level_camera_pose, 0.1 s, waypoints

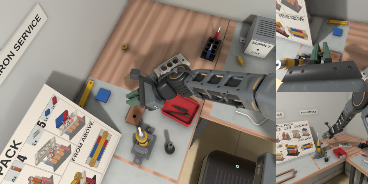R -72 675 280, -82 57 -4, -5 0 100, 10. Camera 828, -7 91 41, 100 8 0
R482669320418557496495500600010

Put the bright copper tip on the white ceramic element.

R482654308418557496496500600000
